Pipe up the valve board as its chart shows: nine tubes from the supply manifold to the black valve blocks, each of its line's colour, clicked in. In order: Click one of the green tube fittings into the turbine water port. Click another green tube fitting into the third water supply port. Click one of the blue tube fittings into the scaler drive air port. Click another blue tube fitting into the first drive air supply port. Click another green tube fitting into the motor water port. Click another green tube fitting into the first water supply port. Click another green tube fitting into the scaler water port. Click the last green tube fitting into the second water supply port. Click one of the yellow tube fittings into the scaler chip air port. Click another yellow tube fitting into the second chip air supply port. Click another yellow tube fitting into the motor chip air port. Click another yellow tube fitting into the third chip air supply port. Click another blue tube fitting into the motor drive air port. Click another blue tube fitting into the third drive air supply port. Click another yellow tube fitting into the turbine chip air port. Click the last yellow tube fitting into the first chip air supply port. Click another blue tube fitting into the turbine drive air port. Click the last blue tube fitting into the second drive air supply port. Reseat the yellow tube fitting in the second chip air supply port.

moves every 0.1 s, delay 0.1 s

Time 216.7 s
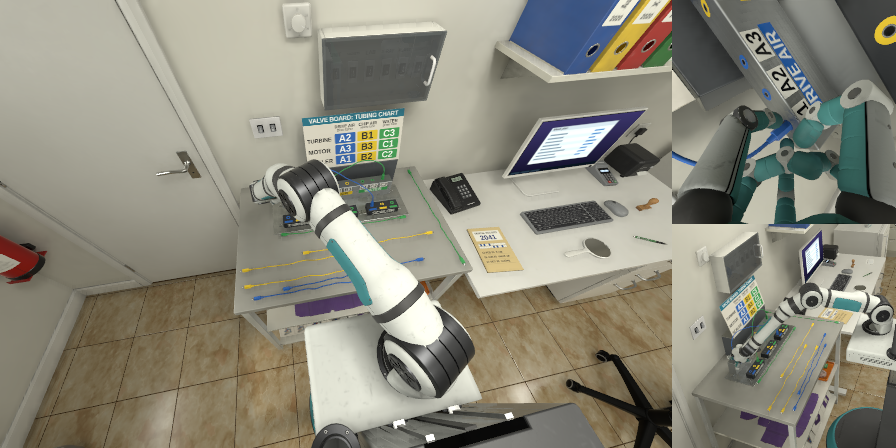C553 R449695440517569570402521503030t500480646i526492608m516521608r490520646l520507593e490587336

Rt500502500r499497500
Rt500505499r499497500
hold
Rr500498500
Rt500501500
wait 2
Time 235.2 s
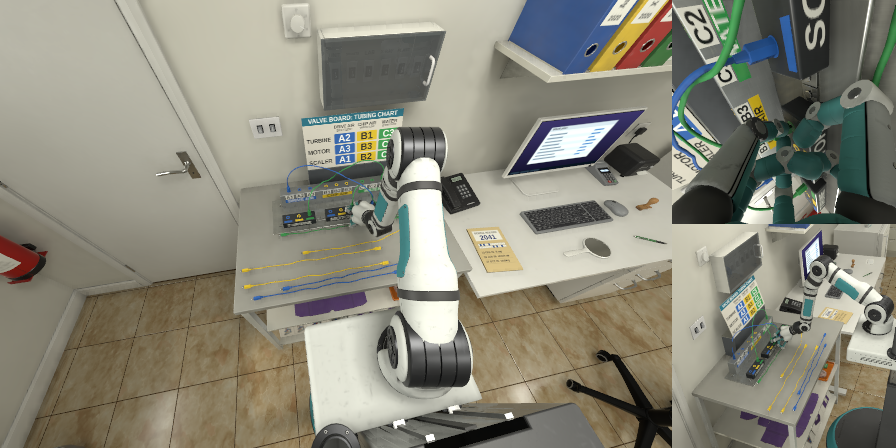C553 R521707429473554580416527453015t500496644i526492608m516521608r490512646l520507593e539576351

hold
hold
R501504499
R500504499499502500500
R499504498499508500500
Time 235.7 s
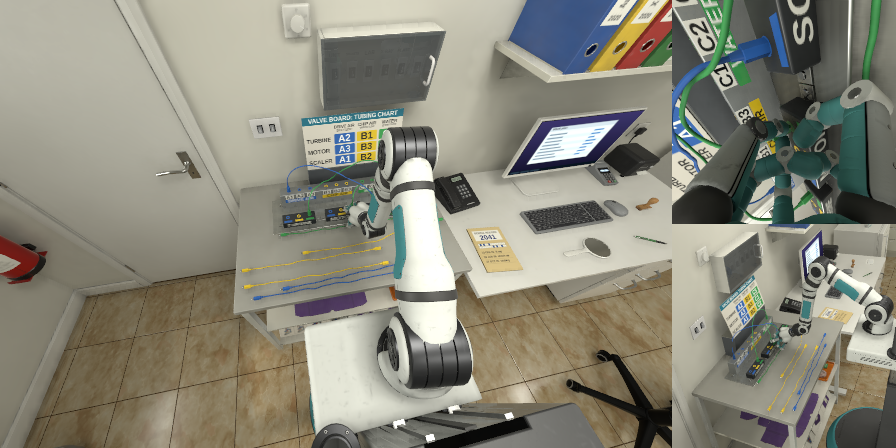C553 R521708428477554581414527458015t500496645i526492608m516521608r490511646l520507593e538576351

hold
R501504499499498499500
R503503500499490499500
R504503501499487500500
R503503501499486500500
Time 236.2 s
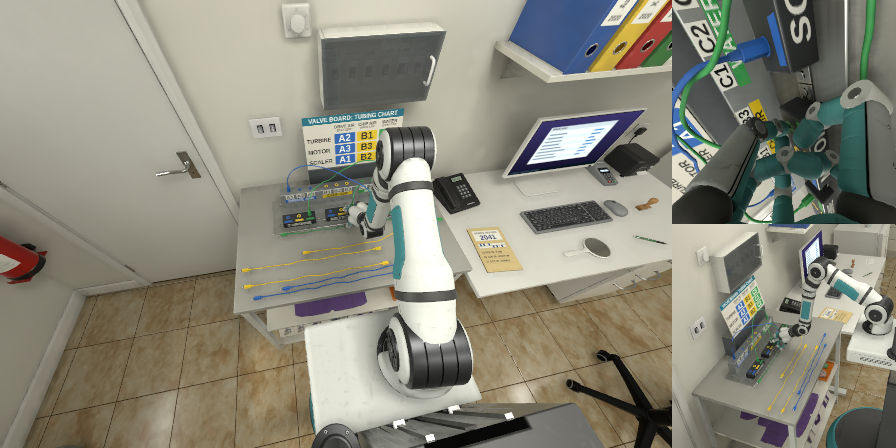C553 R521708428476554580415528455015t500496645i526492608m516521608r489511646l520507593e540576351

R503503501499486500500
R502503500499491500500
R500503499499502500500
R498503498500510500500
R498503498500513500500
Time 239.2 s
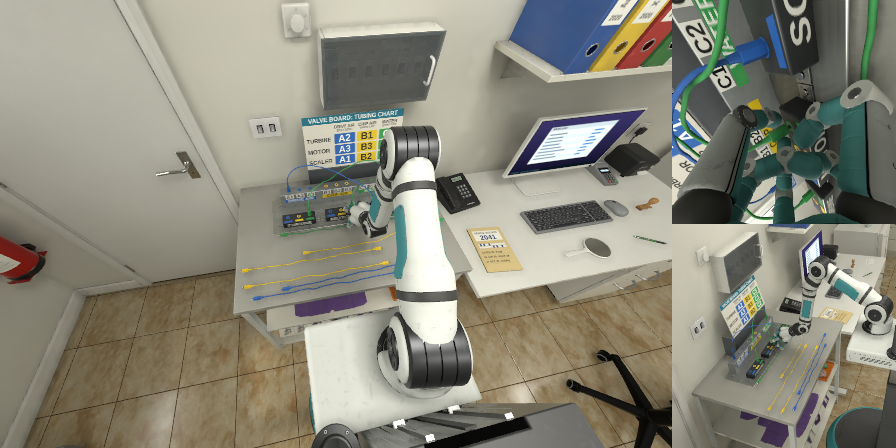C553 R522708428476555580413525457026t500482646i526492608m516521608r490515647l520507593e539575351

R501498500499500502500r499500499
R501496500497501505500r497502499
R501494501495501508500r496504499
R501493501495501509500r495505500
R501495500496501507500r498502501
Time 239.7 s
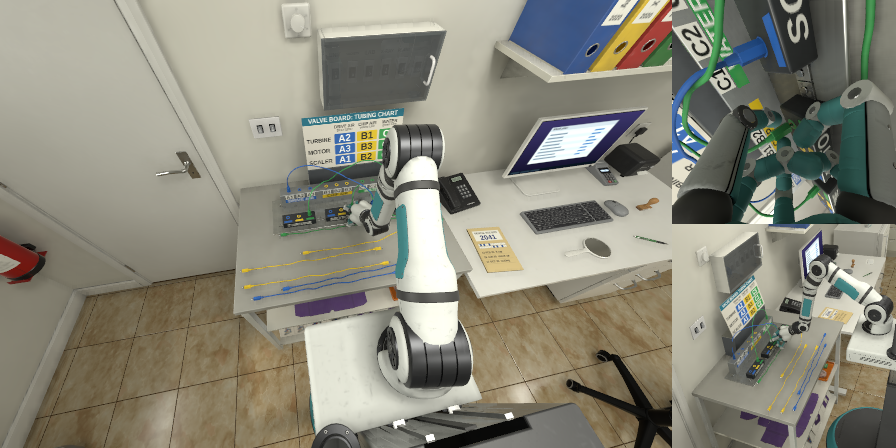C553 R521706428473557578411517457027t500482646i526492608m516521608r488516645l520507593e540573350

R501497499498501504500r501500501
Rt500501500r502498501
hold
Rr503497500
Rt500508499r500501500
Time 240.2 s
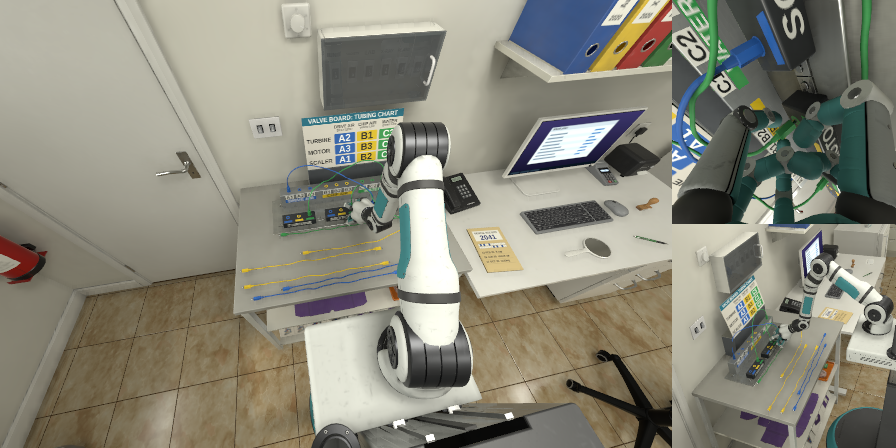C553 R521705428470558576410509458028t500483646i526492608m516521608r487518647l520507593e541572349

Rt500513498r506492499
Rr508489495
Rr508489495
Rr510487491
Rt500508494r510486490
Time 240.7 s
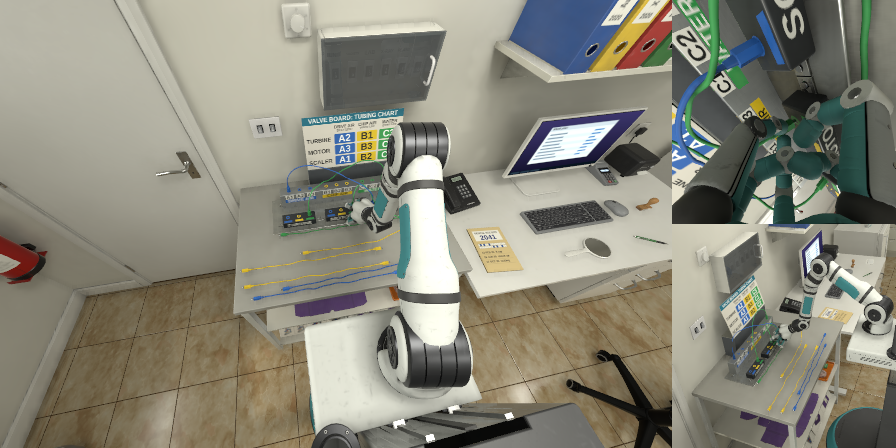C553 R521705428470558576410509458015t500494646i526492608m516521608r492512646l520507593e541572349

Rt500510492r510486489
Rt500511492r510486489
Rt500513490
Rt500516488
Rt500518486
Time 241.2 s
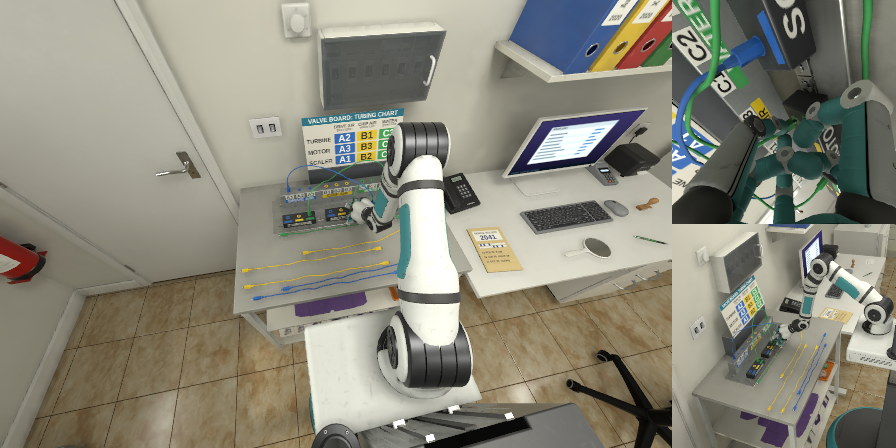C553 R521705428470558576410509458015t500494645i526492608m516521608r493511645l520507593e541572349

hold
R501500499
hold
R501499499
R500497499
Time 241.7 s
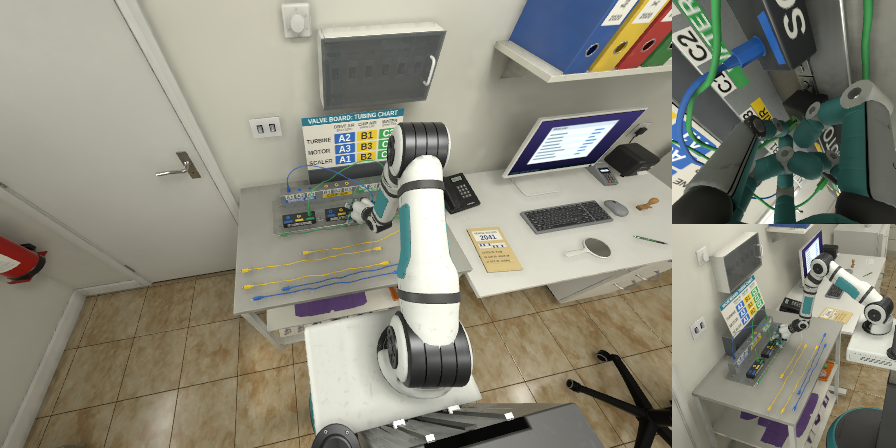C553 R522705428470558576410509458014t500495644i526492608m516521608r494513645l520507593e542572349

R500494499
R500491499
R494491497
R488492495
R491494496
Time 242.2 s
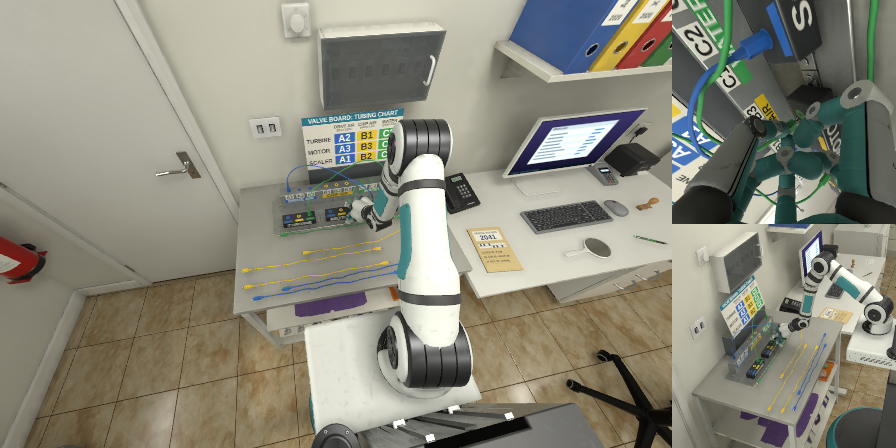C553 R520702428470558576410509458014t500496643i526492608m516521608r496514645l520507593e540570348

hold
R500499499
hold
hold
R504500500504499501500
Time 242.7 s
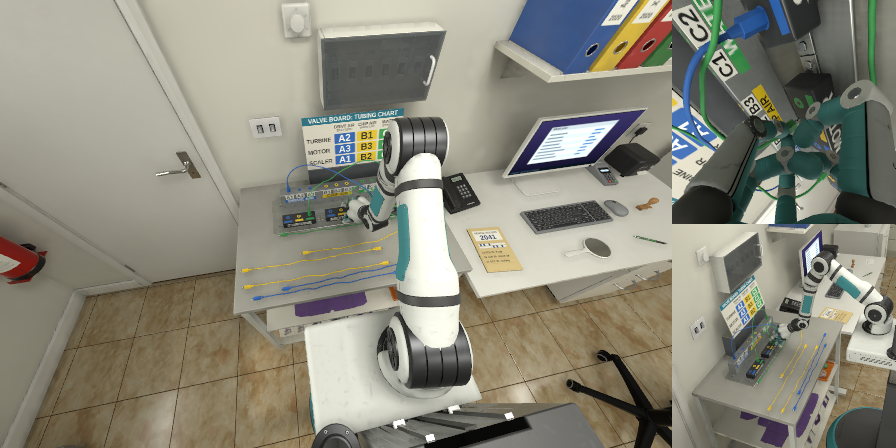C553 R518701427470558576410509458014t500496643i526492608m516521608r496514645l520507593e539568347

R508502500509499502500
R509503500511499502500
R508502500510499502500
R506502501506499501500
R504503501
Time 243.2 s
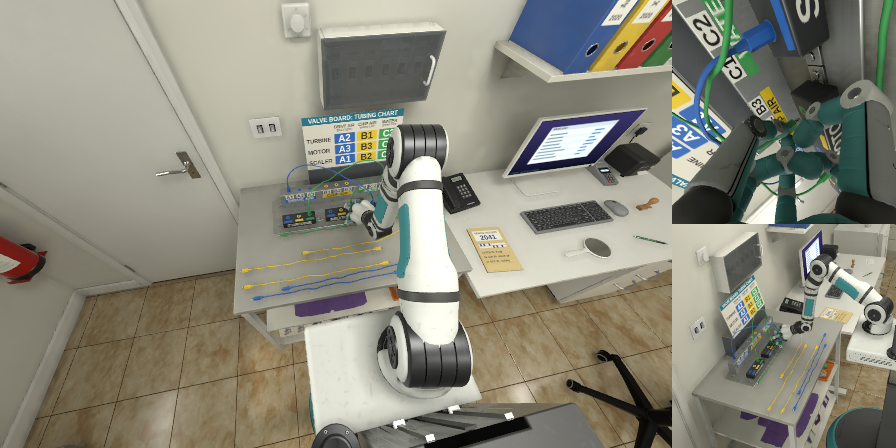C554 R521702427467545583410512458014t500496643i526492608m516521608r496514645l520507593e542576351

R502503500501500501500
R501504499
R501504499
R501504499
hold
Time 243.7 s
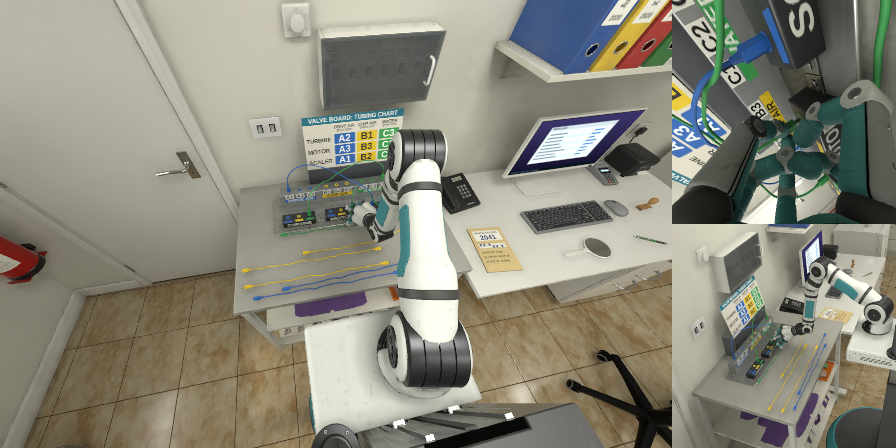C553 R522705428467544583410512458014t500496643i526492608m516521608r496514645l520507593e543578352

hold
hold
hold
R499502499500504499500
R498504498500509498500
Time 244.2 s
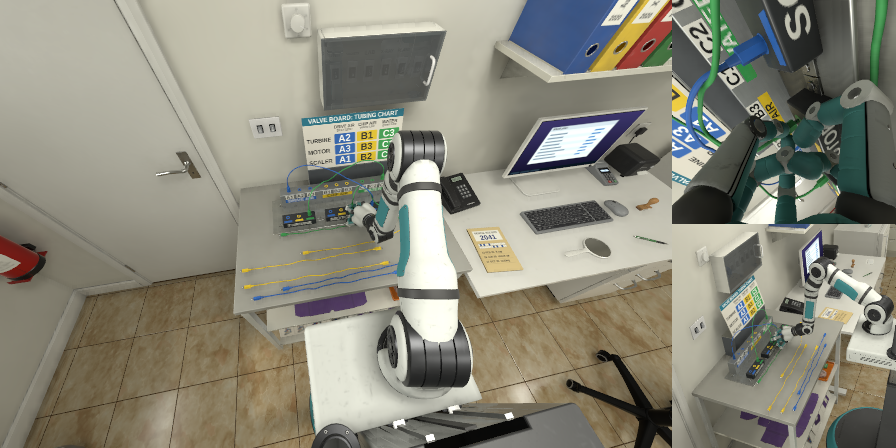C553 R522705428466543584410512458014t500496643i526492608m516521608r496514645l520507593e543579353

R496506497500511497500
R497507498500509497500
R499507499500500497500
R501506499500491498500
R503505500500487499500t500500501
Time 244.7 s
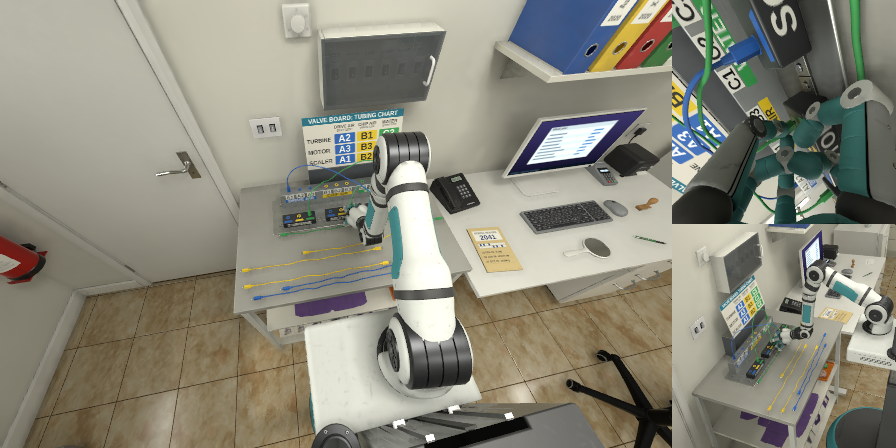C553 R521707428478543588407517468014t500496643i526492608m516521608r494514645l520507593e537580353

R503505500499486499500t500502500
R503506500499486499500t500505498
R502504501500488499500t500511493
R500504500500498499500t500516488
R498504498499508499500t500517487
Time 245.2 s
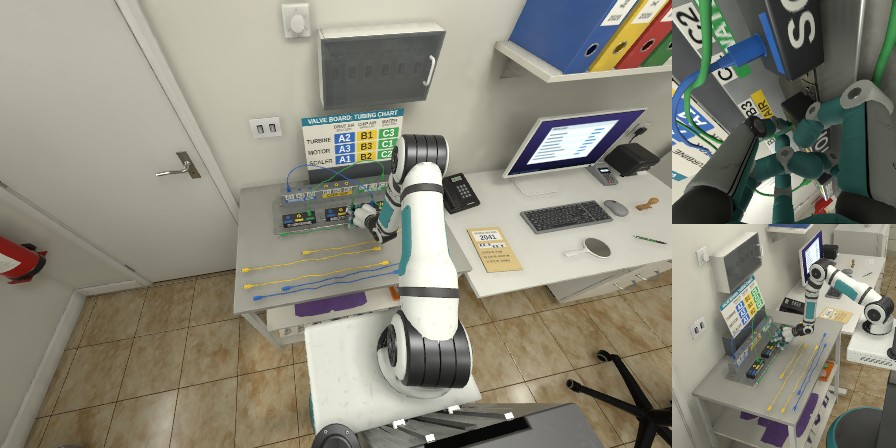C553 R521708428459543581417519448015t500494645i526492608m516521608r491510645l520507593e545582354

R497504497499512499500
R497505497499512499500
R498505498499508499500
hold
hold
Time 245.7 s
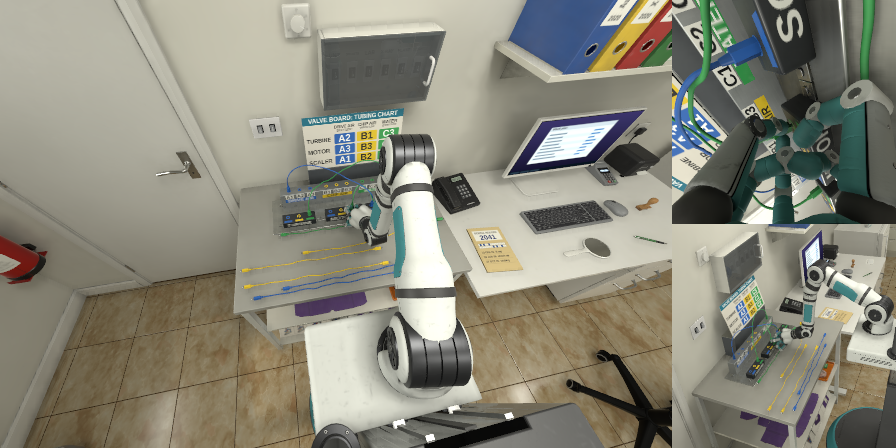C553 R521708428474543587409520463015t500494645i526492608m516521608r491510645l520507593e539581354

hold
R498505498499506500500
R497505498499510500500
R499504498498502499500
R501504499498492499500
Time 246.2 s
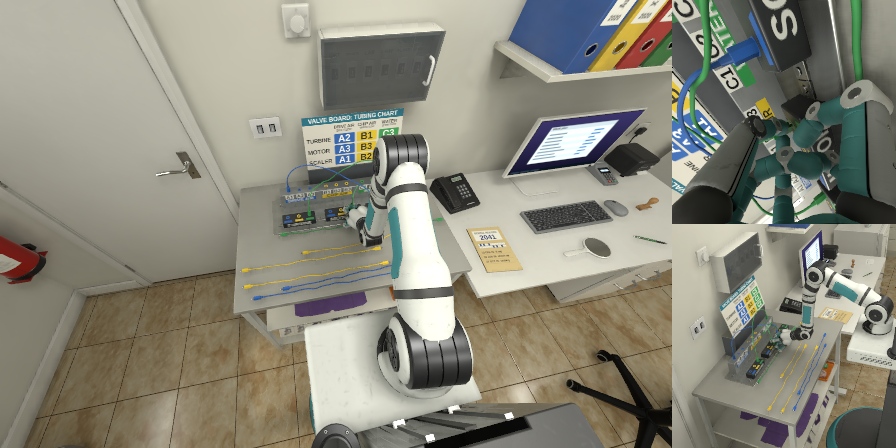C553 R520708428481542588407520470015t500494645i526492608m516521608r491511645l520507593e536581354

R503504500499487500500
R503504500499486500500
R503504500499486500500
R502502500499488500500
R501502499499497500500
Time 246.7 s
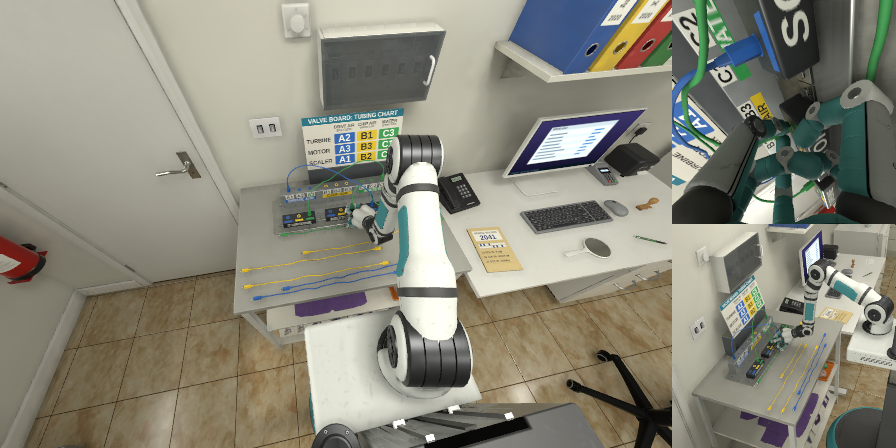C553 R521709428463543582415520451015t500494645i526492608m516521608r491511645l520507593e544582354

R499501498500508500500
R497501498500513500500
R497501498499513500500
R498501498499508500500
hold
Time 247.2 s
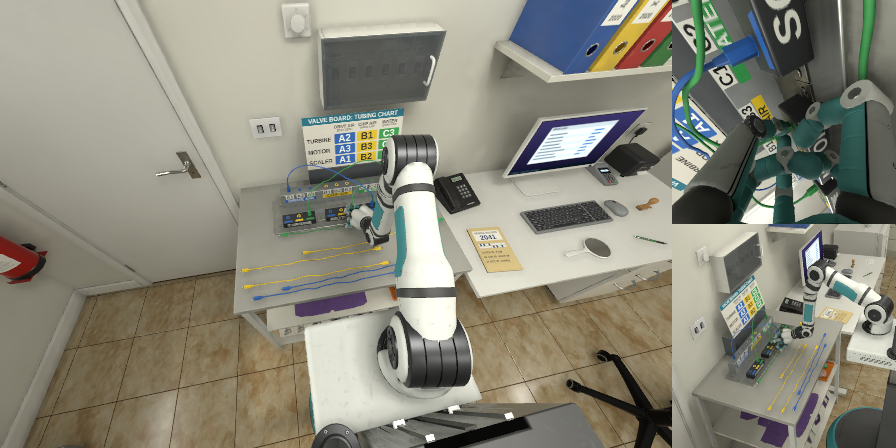C553 R521709428473544586410520462015t500495644i526492608m516521608r492512645l520507593e539582354

hold
R501499499499500501500
R502497499499500502500
R502496499499500503500
R501495499
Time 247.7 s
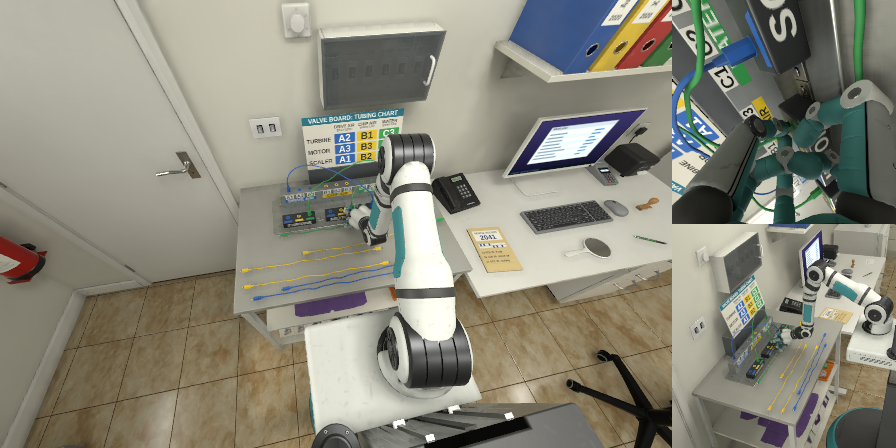C554 R521708428473544586409517462015t500495644i526492608m516521608r493513645l520507593e539581353

R501496499500500501500
hold
hold
Rt500487500r495507500
hold
Rt500486501r494507500
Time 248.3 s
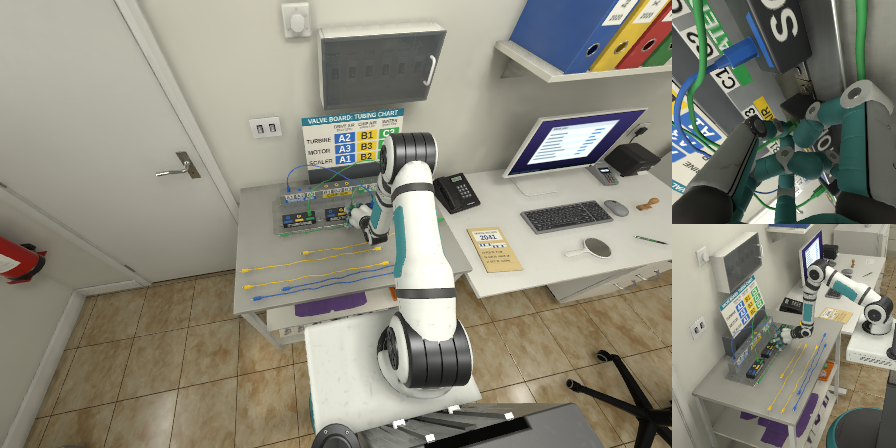C554 R521707428473544585409516462017t500493642i526492608m516521608r495515644l520507593e540580353

Rt500489502r495505501
Rt500497502r497499501
Rt500501502r499497501
Rr500496501
Rr500497501
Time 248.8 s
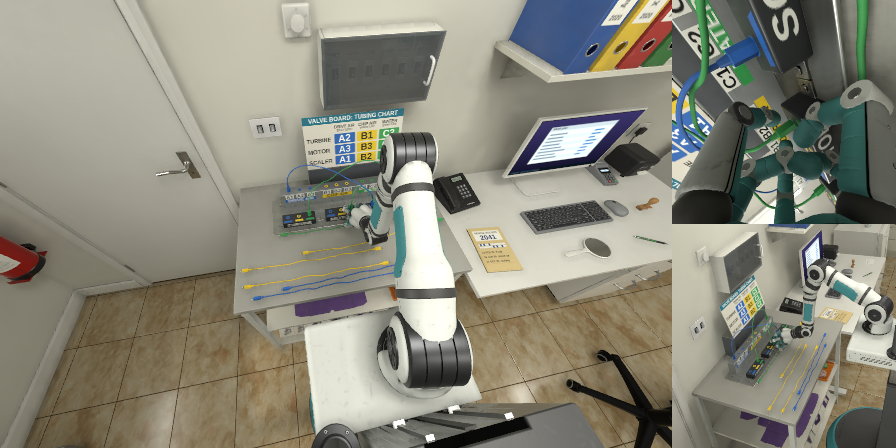C553 R521707428472544585409516462029t500481646i526492608m516521608r488519646l520507593e539580353

hold
hold
R504495492498501501500t500501500
R508490485496502503500
R512487481494504507500
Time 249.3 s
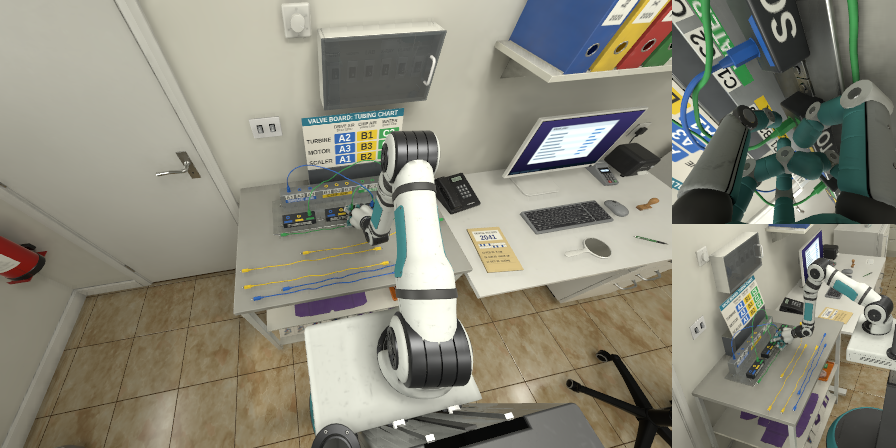C554 R522706425473545585408514463027t500483646i526492608m516521608r488517647l520507593e540579352

R516488481492507511500
R518489483490508512500
R519491485490508512500
R520492488491509513500
R521493490492510513500
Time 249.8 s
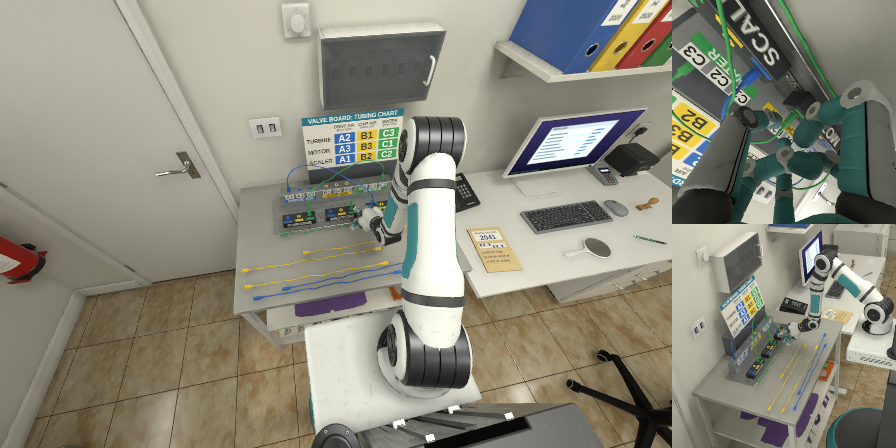C553 R531701417474554580404489476026t500483646i526492608m516521608r488517647l520507593e546568347

R521494491492509512500
R520496493492509512500
R520496494493510513500
R520496495493511513500
R520497496493511512500
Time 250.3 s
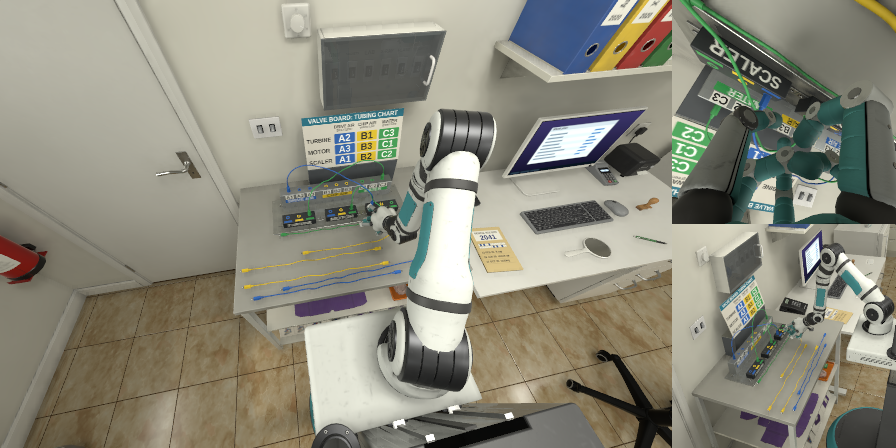C553 R542699413475559576407464498026t500483646i526492608m516521608r488516647l520507593e554563342

R520498496493510512500
R520498497493510513500
R520498497494511513500
R520498497494511512500
R519498498494511512500
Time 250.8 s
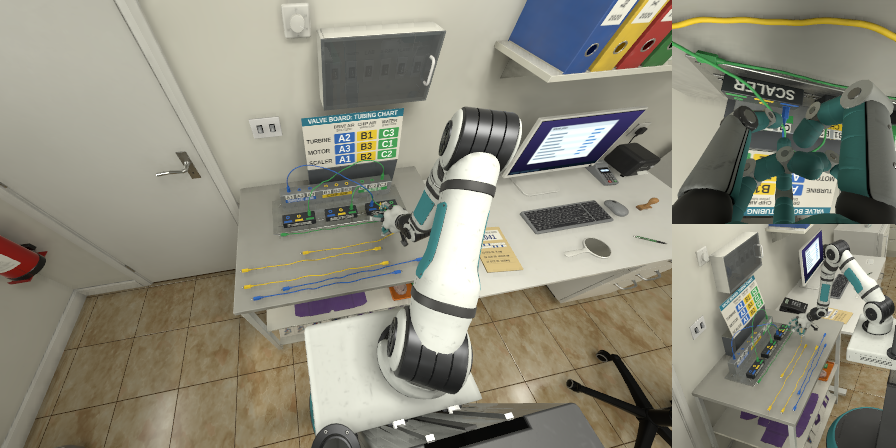C553 R553698411476563573420444522026t500483646i526492608m516521608r488516647l520507593e561560339

R519498499494511512500
R519499499494511512500
R519499498494511513500
R519499498495511513500
R520499499495511512500
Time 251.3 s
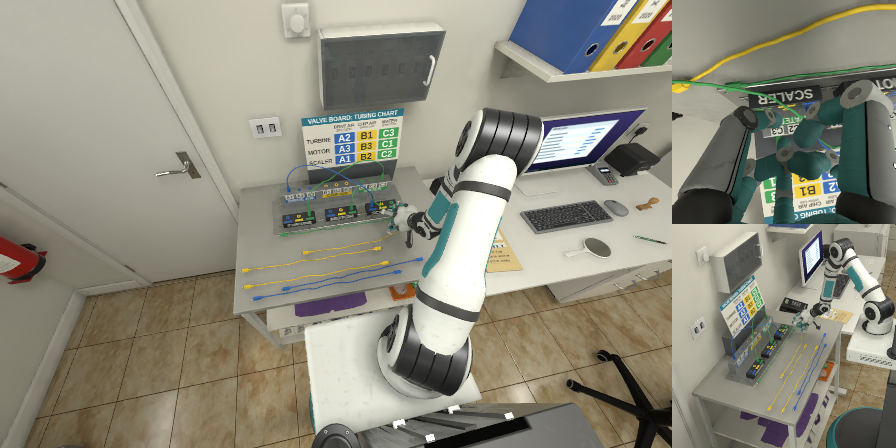C553 R565698411475566571445430546026t500483646i526492608m516521608r488516647l520507593e568560336

R520499499494511512500
R519499499495511513500
R520499499495512513500
R520499499495512512500
R520499500495511512500
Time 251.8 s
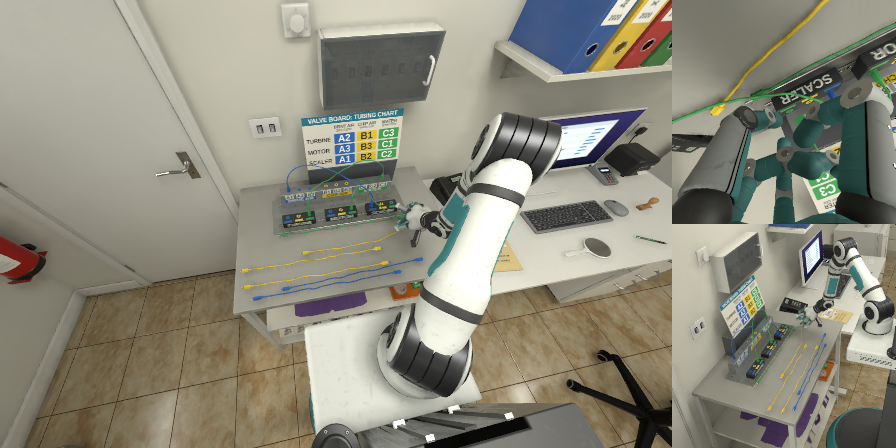C553 R576698411475567569475426563026t500483646i526492608m516521608r488516647l520507593e575561334

R520500499495511513500
R520499499495511513500
R521499499494511513500
R521499499494511513500
R521500499495511512500
